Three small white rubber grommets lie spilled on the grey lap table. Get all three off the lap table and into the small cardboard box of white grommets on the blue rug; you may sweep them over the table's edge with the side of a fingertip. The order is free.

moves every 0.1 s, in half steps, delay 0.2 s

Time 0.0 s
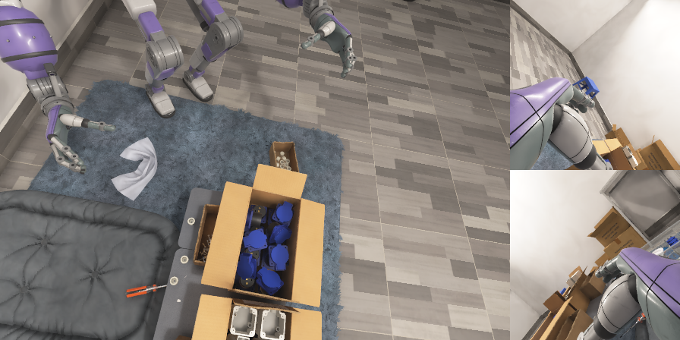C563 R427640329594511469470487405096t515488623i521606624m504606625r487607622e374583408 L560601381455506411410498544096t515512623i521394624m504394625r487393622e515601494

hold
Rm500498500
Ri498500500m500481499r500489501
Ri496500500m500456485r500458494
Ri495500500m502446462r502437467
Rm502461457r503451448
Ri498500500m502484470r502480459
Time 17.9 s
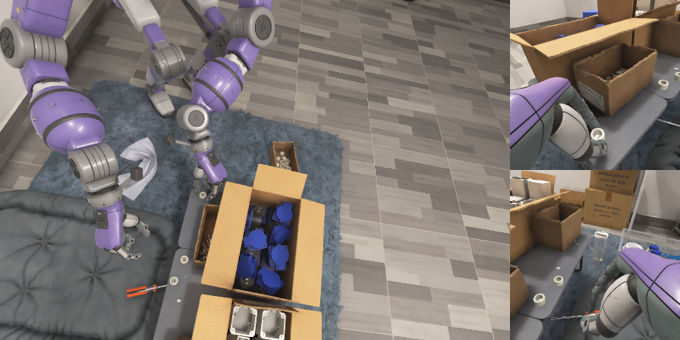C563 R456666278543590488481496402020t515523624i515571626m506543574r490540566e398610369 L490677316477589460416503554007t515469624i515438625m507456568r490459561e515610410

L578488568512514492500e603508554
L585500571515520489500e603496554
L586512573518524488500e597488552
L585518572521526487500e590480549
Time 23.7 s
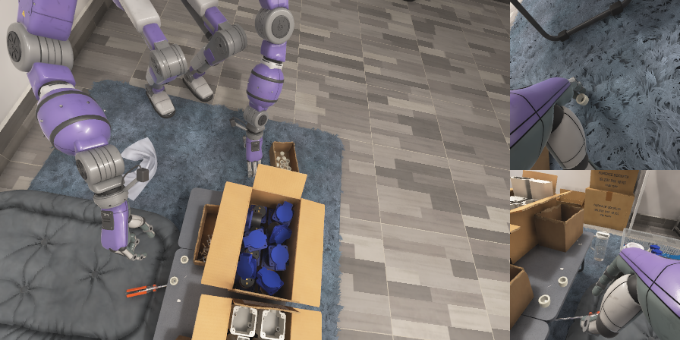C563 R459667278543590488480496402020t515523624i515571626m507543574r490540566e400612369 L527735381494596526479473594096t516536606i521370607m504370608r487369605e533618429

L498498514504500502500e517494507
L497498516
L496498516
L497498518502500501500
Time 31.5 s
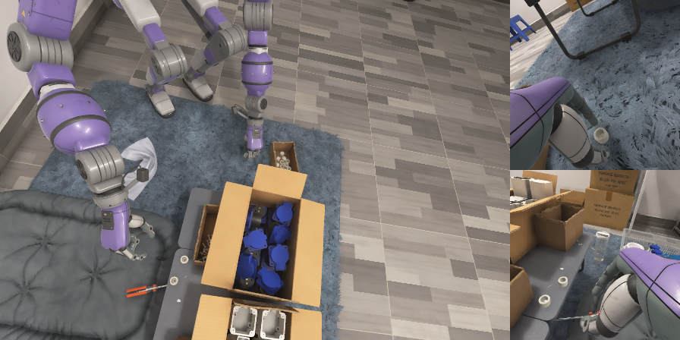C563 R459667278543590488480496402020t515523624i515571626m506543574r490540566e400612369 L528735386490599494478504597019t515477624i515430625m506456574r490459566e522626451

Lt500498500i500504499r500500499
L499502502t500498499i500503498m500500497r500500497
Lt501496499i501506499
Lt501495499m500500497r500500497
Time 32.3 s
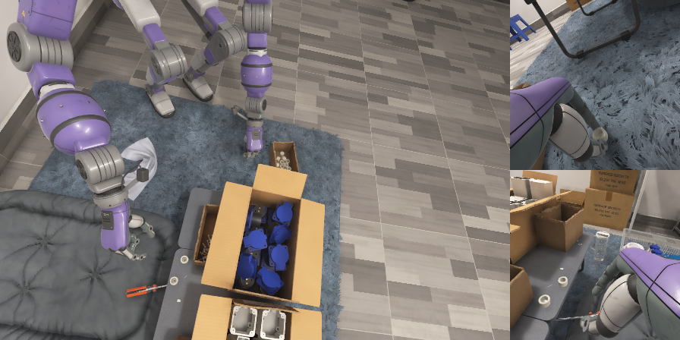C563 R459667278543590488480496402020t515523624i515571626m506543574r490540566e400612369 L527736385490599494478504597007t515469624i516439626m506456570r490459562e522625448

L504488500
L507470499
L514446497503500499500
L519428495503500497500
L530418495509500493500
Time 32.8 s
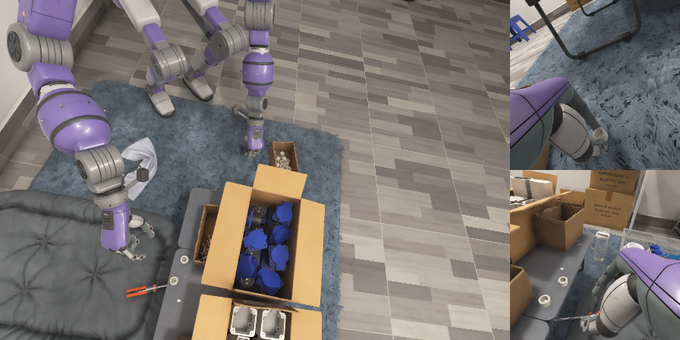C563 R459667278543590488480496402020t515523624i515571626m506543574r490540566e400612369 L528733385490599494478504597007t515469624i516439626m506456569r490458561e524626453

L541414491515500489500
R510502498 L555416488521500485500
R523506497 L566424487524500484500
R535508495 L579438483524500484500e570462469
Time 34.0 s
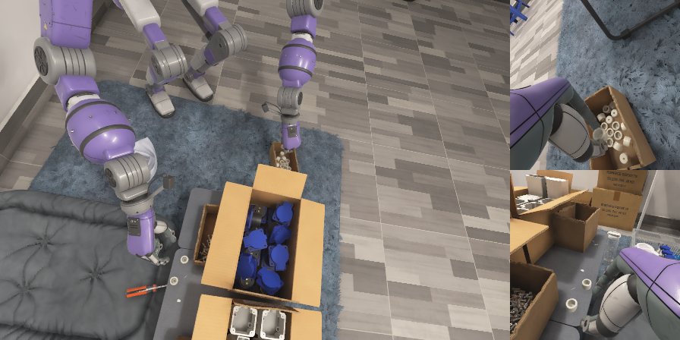C563 R473670276543590488481496402020t515523624i515571626m506543574r490540566e412616366 L561708381511596525474479594007t515469624i516439626m506456568r490458561e556612452

hold
R509510493 L501518503
R519520486 L500538504
R527532481 L498560506
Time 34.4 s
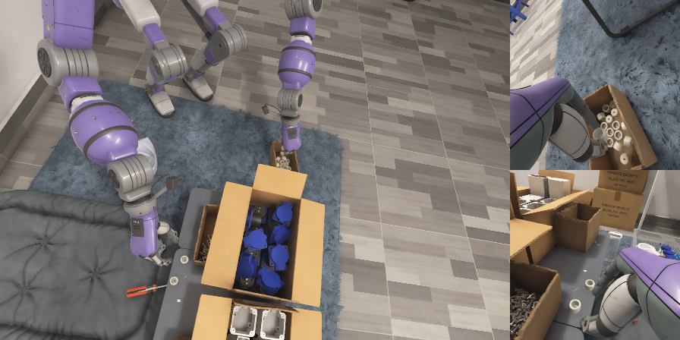C563 R473670275543590488481496402020t515523624i515571626m506543574r490540566e413616365 L562709380512596525474479594007t515469624i516439626m506456568r490458561e556612452

R526538480t500502500i500495499 L497566501t500496499i500503499
R520536484t500508500i500490500 L499560502t500499500i500501500
R511526494t500512500i501488500 L502540501t500501500i500499500
R505512498t500503500i500499500 L500520500t500502500i500499500
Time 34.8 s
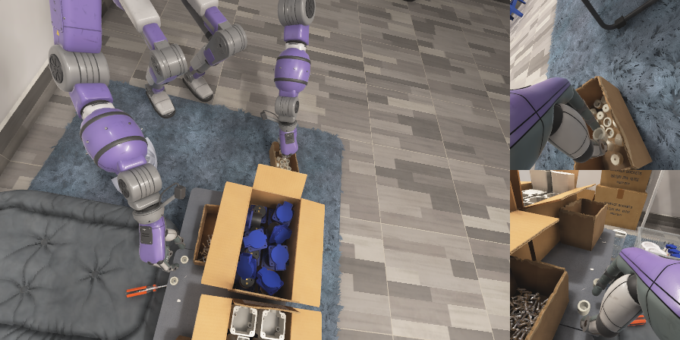C563 R478676272543590489481496402019t515523624i515570626m507543574r490540566e421616362 L562720381512596525474479594007t515469624i516439626m506456568r490458561e549616446

R503504499t501504499i501495498m500500498r500500499 L500506500t500502500i500498500
Rm500500497r500500497 Lt500502500i499497500
Rt500504499m500500497 Lt500505500i499493500m500500501r500500501
Rm500500497r500500497 Lt500507500i499491499m500500502r500501503
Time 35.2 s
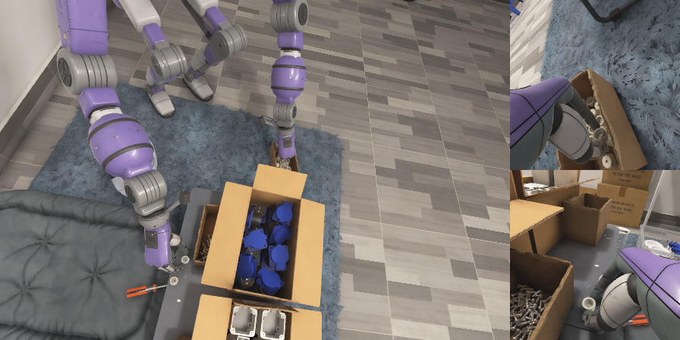C563 R480679271543590488481496402007t515530624i516562625m507543574r490540566e424616361 L562725381512596525475479594010t515471624i516438626m506456568r490458561e545617441

Ri500497500m500500497r500501498 L500500500t500504500i500493499m500500502r500501504
Rr500501498 Lt500502500m500500502
Li500499500m500500502
R499498502 L500498500m500500502r500500501
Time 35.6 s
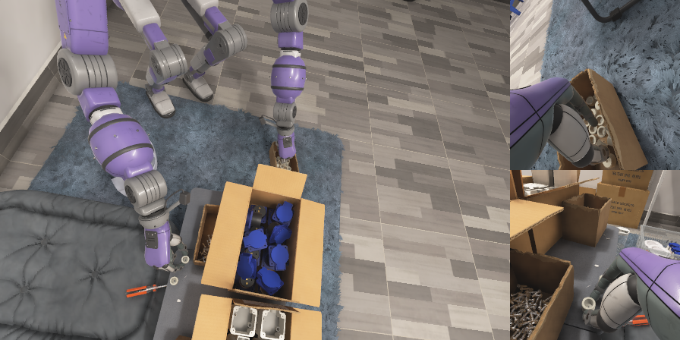C563 R480679271543590488481496402006t515531624i516561625m507544570r490541562e424616361 L562725381512596525474479594020t515477624i515429625m506456570r490459564e545617441

R495482507 L500482500m500500502
R493466517 L500462500i500501500m500500502
R497466549 L497442497e544482545
R502478583 L490430494499498502500m500500501e545480543
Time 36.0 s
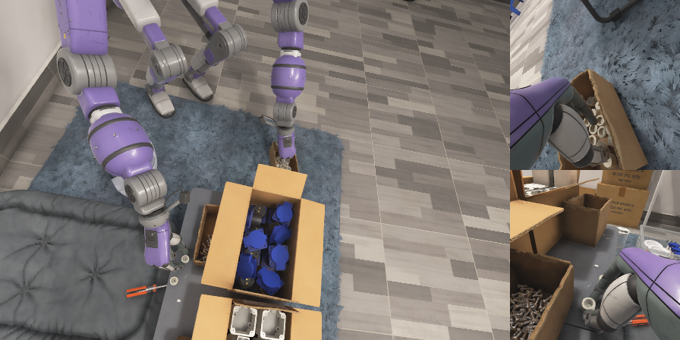C563 R479678272543590488481496402006t515531624i515561625m507543569r490541561e423616362 L562724381512596525474479594021t515478624i515428625m506456572r490459566e546617442

R505488606e459522576 L476430485496494505500e531486535
R509492617 L462436477492490508500e514494528
R519502614 L451446471490488509500e502500516
R530510610 L451450466488488508500
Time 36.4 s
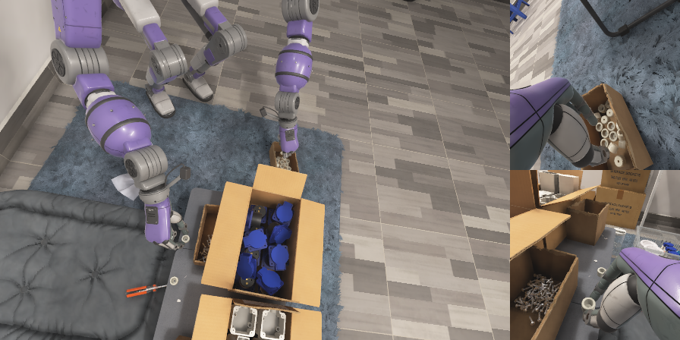C563 R479672286543590488481496402006t515531624i515561625m507543569r490541561e415620374 L559710379510597523473480594021t515478624i515428625m506457574r490459566e554614451

R532518600 L448454465487486510500
R526522583 L446458464487484510500
R519528553 L445458461486484512500
R508528523 L446460462486484512500
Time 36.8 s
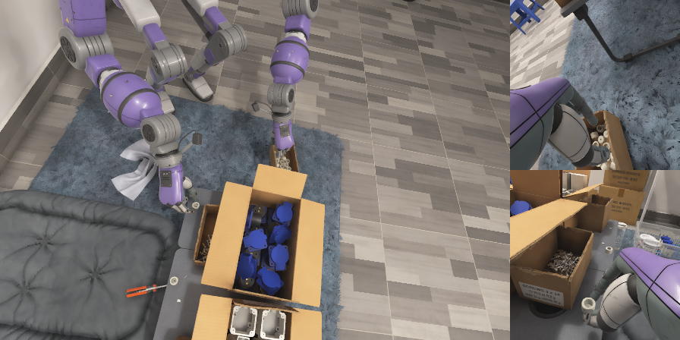C563 R484673308543590488481496402006t515531624i515561625m507543569r490541561e414624391 L549700373503599516466486593021t515478624i515428625m506457574r490459566e553614454

R503522508t500501500i500499500 L444460459485482511500
Rt500499500i500501500 L445462461485482511500e473514493
Rt500498500i500501500 L443462461484482513500e470514489
R498496499t500498500i500502500 L443464461484482513500e464516487
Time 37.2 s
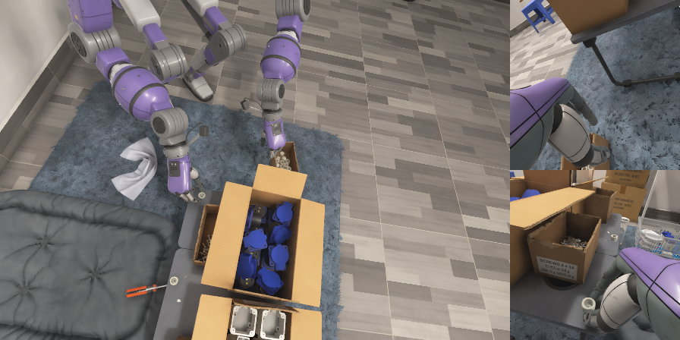C563 R486679316543590488481496402006t515531624i515561626m507543569r490541561e416625397 L537691365494600506455492589020t515478624i515428625m506457574r490459566e548617453

R494482500t500497500i499503500 L442466458484482513500e456518486
R488466497t500494500i499507500m500500501r500500501 L444468457485482511500e455518483
R470456489t500494500i499508500m500500502r500499503 L442470458485482511500e452516480
R448454478i500506500r500499504 L444470459485482511500
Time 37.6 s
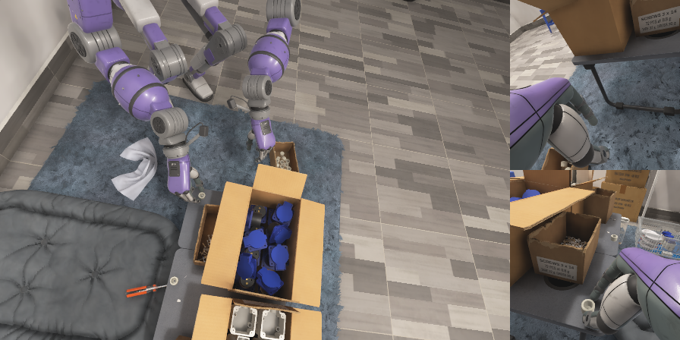C563 R486677316543590488481496402010t515528624i515563626m507543569r490541561e416624397 L526684356485599493445497583020t515478624i515428625m506457574r490459566e541621451

R430460460501502498500m500500502e436474467 L442470456485482511500
R424470444m500500502r500500502 L443472454486484512500
R432482426500506500500m499500502 L441474454487484510500
R447494415500508500500m499500502r500500501 L443476454487484510500
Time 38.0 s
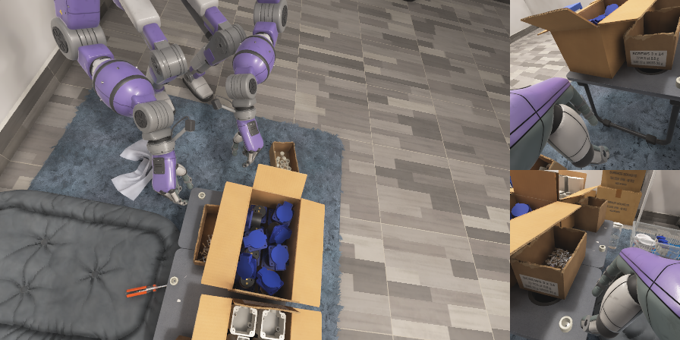C563 R477669311543590488480496402019t515523624i515571626m507543571r490540564e406621394 L514677346479596480434501576020t515478624i515428625m506457574r490459566e530624447

R455498405501510498500m500500502 L443478454488486508500e455498464
R455500401501512498500 L441478449488488508500e475490451
R456500403500512500500 L444484448491490507500e488484441
R456500408500510500500 L447488450493492506500e490480437
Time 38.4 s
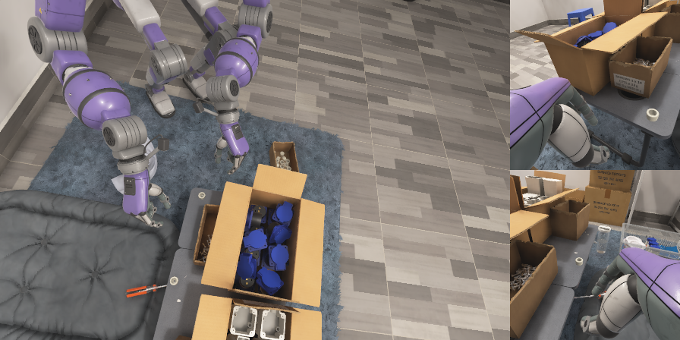C563 R464666294543589486476497403020t515522624i515571626m506543573r490540566e401617383 L501672336475592469426502568020t515478624i515428625m506457574r490459566e519624440

R460498414500510500500 L457496458e494478441
R465498424498510499500 L470500468497498501500e499480452
R474500443 L485504483e501488472
R482500460500504500500
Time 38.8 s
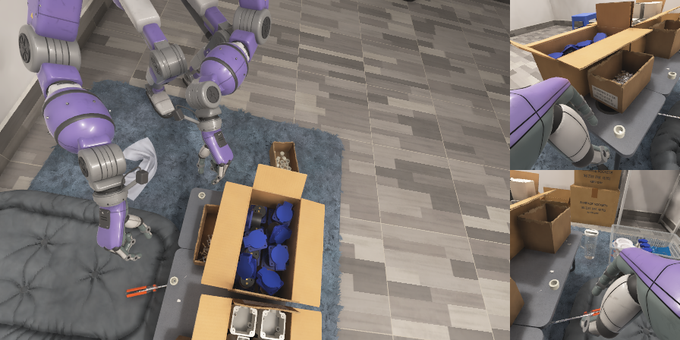C563 R456666275543589484469498405020t515522624i515571626m507543574r490540566e403614370 L491669326473589463423503563020t515478624i515428625m506457574r490459566e517621428

R493500482
R498498495
hold
R500500500
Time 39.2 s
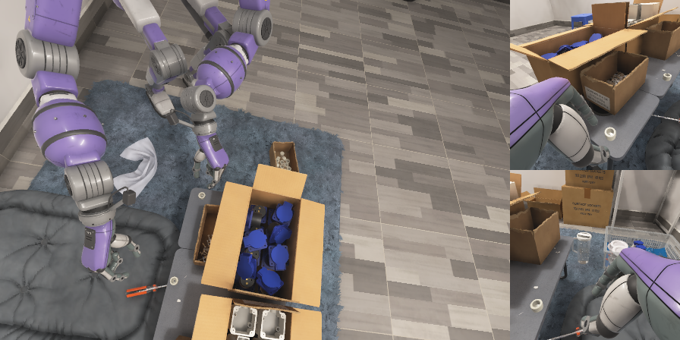C563 R452666266542589482465498406020t515522624i515571626m507543574r490540566e405612364 L489670324473589462422503563020t515478624i515428625m506457574r490459566e517619425

L499502497
L498510488e501492483
L497518477e504482465
L498530469e498476454
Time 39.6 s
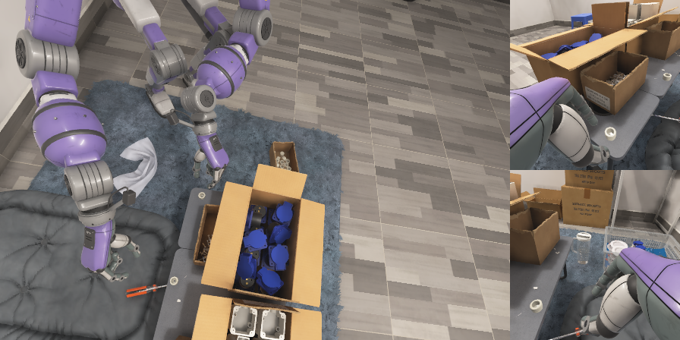C563 R452666266542589482465498406020t515522624i515571626m507543574r490540566e405612364 L489670324473589463422503563020t515478624i515428625m506457574r490459566e517619425

L499538467t500497500i500503500e490472452
L499534476t500491500i500508500e488478462
L499524487t500488500i500512500e490484476
L500514496t500498500i500502500
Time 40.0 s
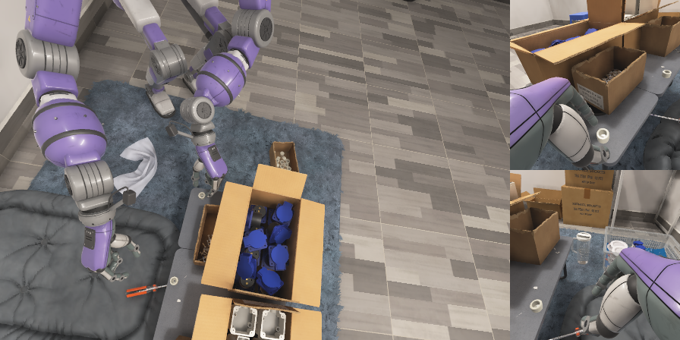C563 R452666266542589482465498406020t515522624i515571626m507543574r490540566e405612364 L488676318473589463422503563020t515477624i515429625m506457574r490459566e516614416

Lt501496499i501505499m500500498r500500498
Lt501496499m500500497r500500497
Lt500495499i500505499m500500497r500500497
Lm500500497r500500497
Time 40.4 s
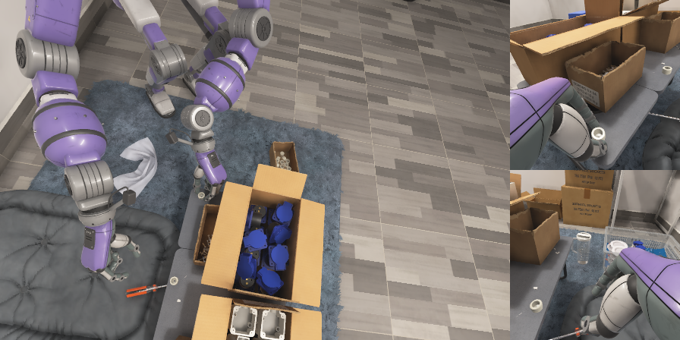C563 R452666266542589482465498406020t515522624i515571626m507543574r490540566e405612364 L488679316473589463422503563008t515469624i515437625m506456574r490459565e515612413

Lm500500497
hold
Lr500499499
L502498501
L508484506e524502504
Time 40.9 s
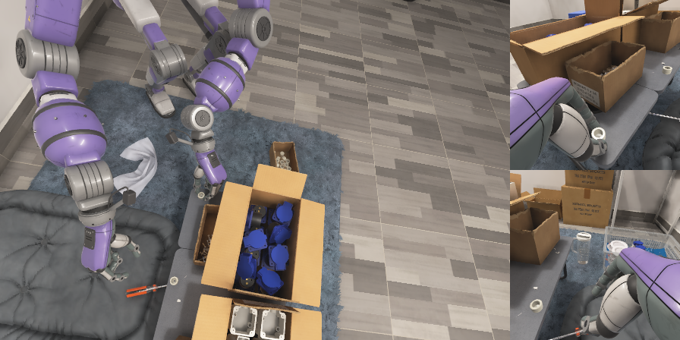C563 R452666266542589482465498406020t515522624i515571626m507543574r490540566e405612364 L488679316473589463422503563006t515468624i515438625m507456569r490459561e515612413

L517470516501500498500e548502514
L536468537503504497500e568512533
L557474556506508496500e584514553
L575488569511512494500e591510558
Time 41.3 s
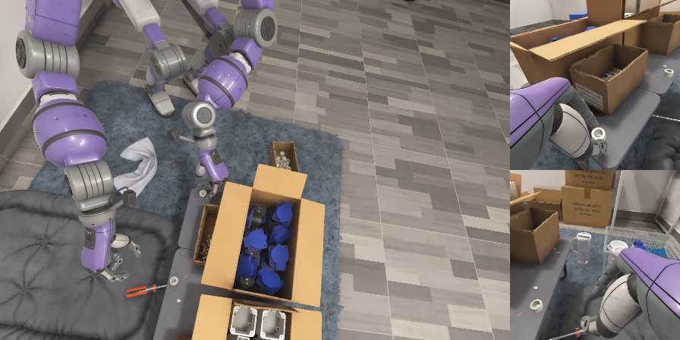C563 R452666266542589482465498406020t515522624i515571626m507543574r490540566e405612364 L490676318474589463422504563006t515468624i515438625m507456569r490458560e519613414

L579498570515516489500e590498555
L586510575519520486500e589490552
L583518572519524486500e584482548
L583526572521524485500e577476543
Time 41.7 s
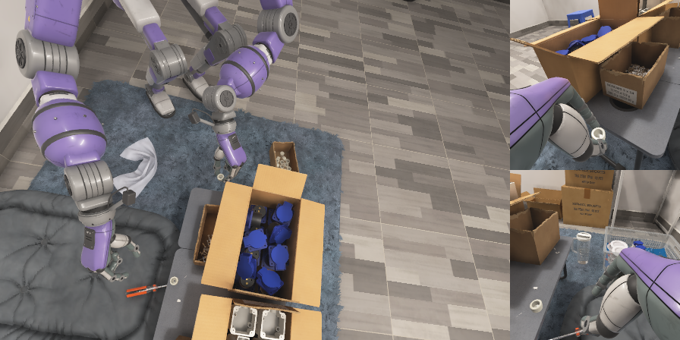C563 R452666266542589482465498406020t515522624i515571626m507543574r490540566e405612364 L504673331476593471427503569006t515468624i515438625m507456569r490458560e537615425

L582528569522524483500e569472538
L580532568522526483500e561470535
L581536566522526483500e556470532
L579540566524526484500e549470529
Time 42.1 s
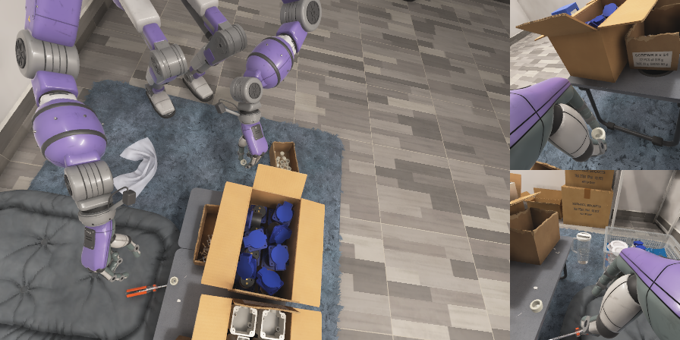C563 R452666266542589482465498406020t515522624i515571626m507543574r490540566e405612364 L521678347483598488440499580006t515468624i515438625m507456569r490458560e553610435

R503500499 L579542566524526484500e541472526
R514502497 L577546565521524485500e534476523
R530506495 L579552566521524485500e528478521
R544510494497502501500 L575554560519522486500e518486514
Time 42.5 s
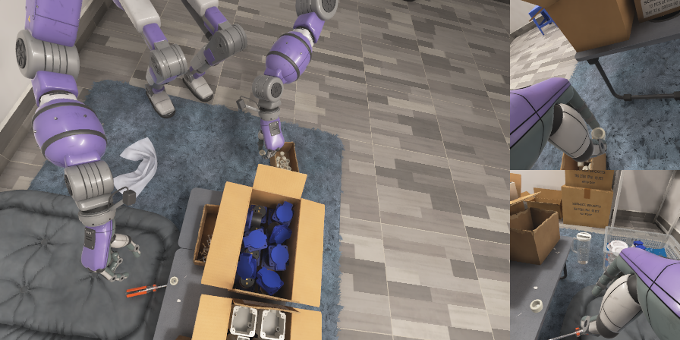C563 R452666266542589482465498406020t515522624i515571626m507543574r490540566e405612364 L537686361494600506455492589006t515468624i515438625m507456569r490458560e563604441

R550512495 L575560558519520486500e511490509
R551512493 L565562551515516489500e502500505
R546510493 L550558541510512491500e494506500
R544508494 L535552530507508494500
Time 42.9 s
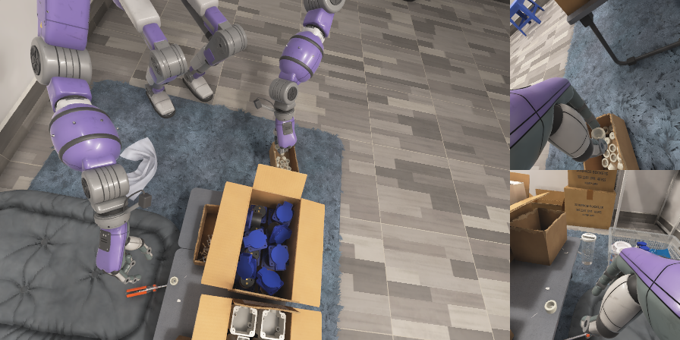C563 R460668265542589481465497407020t515522624i515571626m507543574r490540566e412614363 L554697374506598520469483593006t515468624i515438625m507456569r490458560e567601444

R533506494 L519540517
R519504497 L508522506
hold
hold
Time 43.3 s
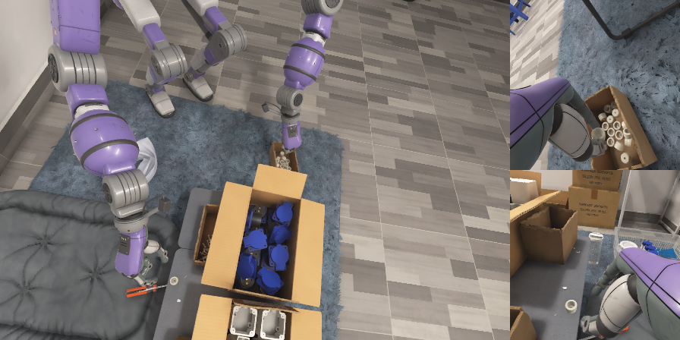C563 R468670264542589481465496407020t515522624i515571626m507543574r490540566e420615361 L562707381512596525474479594006t515468624i515438625m507456569r490458560e565603444

L500500500
R501502498 L500504500
R508510490 L500518500
R518518484 L498538499
R523530477 L498558499
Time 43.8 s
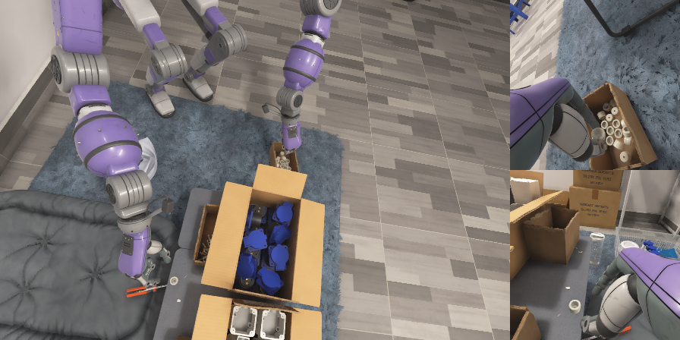C563 R469670264542589481464496407020t515522624i515571626m507543574r490540566e421615361 L562709381512596524474479594006t515468624i515438625m507456569r490458560e564604444

R523538475t500502501i500496500 L498570499t500497499i500503499
R519536482t500508500i500491500 L500560500t500499500i500501500
R511526489t501512500i501488500 L499544502t500501500i500499500
R505514498t500504499i500496499 L500522500t500501500i500499500
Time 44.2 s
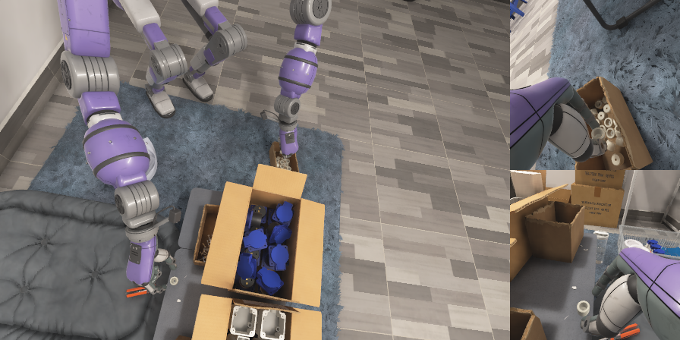C563 R473676260542589481465497407019t515523624i515570626m507543574r490540566e429614357 L562719381511596525474479594006t515468624i515438625m507456569r490458560e556609439

Rt501505499i501495498m500500498r500500498 Lt500502500i500498500
Rt500501500i500496499m499500500r500501500 Lt500503500i500497500
Rt500504499i500494499m500500498r500500498 Lt500506500i500494500m500500501r500500501
Rm500500497r500500498 Lt500507500i499493500m500500502r500501503
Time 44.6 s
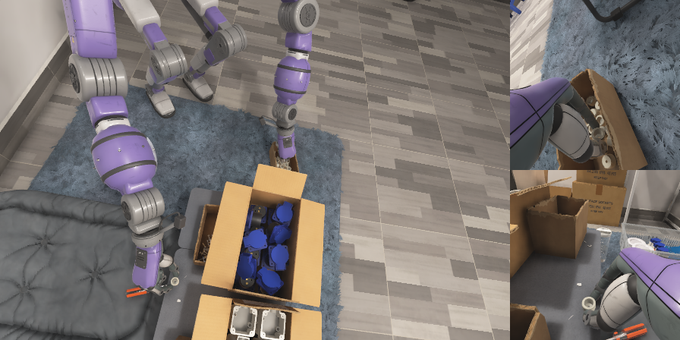C563 R475679258542589481465496407007t515531624i516561625m507543574r490540565e433613355 L562725381512596524474479594009t515470624i515436625m507456569r490458560e550612435

Rr500500497 Lm500501503r500501504
Rm500500497 Li500498500m500501503r500501504
Rr500501498 Lm500500502
R498498499 L500498500m500500502
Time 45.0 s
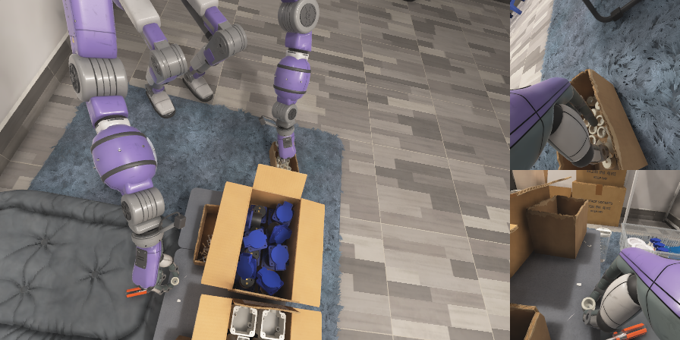C563 R475679258542589481465496407006t515531624i516560625m506543571r490541563e433613355 L562725381512596524474479594019t515477624i515429625m507457571r490459563e550612435

R496484505 L500482500m500499502
R495470513 L500464500
R499470539 L500448500e555470525
R507478566 L497442497
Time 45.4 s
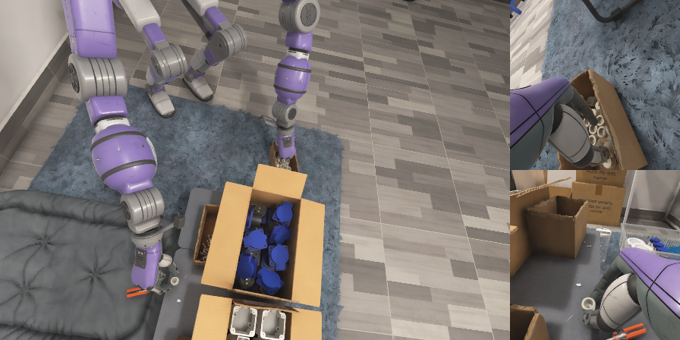C563 R475678259542589481464496407006t515531624i516560625m506544569r490542561e432613355 L562724381512596525474479594020t515478624i515429625m507457573r490460566e551612437

R510488589e458532569 L488444493499498502500
R512490601 L479446487496494505500
R514494606 L471452481493492506500
R519496605 L465456479493490506500
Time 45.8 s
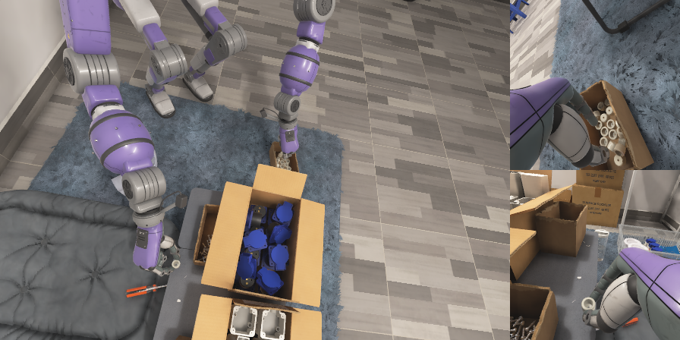C563 R475673270541589480464496407006t515531624i516560625m506543569r490542561e424618366 L561713380512596524473480594020t515478624i515429625m507456574r490460566e561606442

R526502604 L461460475492490508500
R529508601 L461464475491490507500
R533512601e500512572 L460466472491490507500
R532514594e487504551 L457468473491490507500
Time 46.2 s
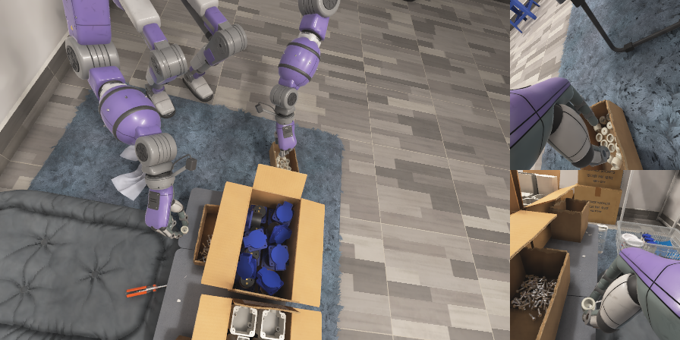C563 R478672292541589480464496407006t515531624i516560625m506543569r490542561e419624383 L554703376506598520468483593020t515478624i515429625m507456574r490460566e564604444

R530518584e489500541 L456468471490488509500e494504493
R521520563e493500527 L458472471490488509500e492504494
R514524539e494498510 L459470470488486508500e490508494
R506524516t500503500i500497500e493498495 L458472471488486508500
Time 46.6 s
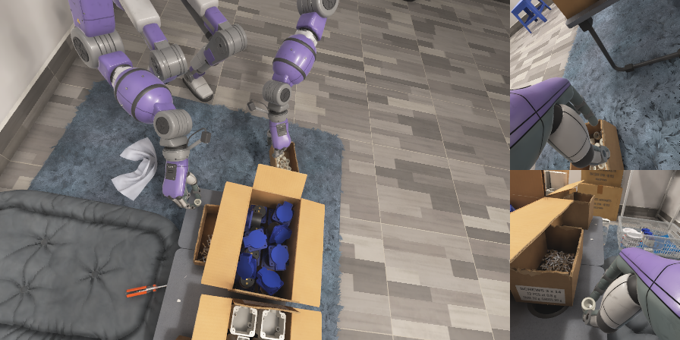C563 R485674311541589480464496407006t515531624i516560625m506543569r490542561e418625395 L545696370500599513462488592020t515478624i515429625m507456574r490460566e563605445

R502518505t500501500i500499500 L456472471487486510500
Rt500499500i500501500 L459474470487486510500
L457474469487486510500
R498496499t500498500i500502500 L457474469488488508500
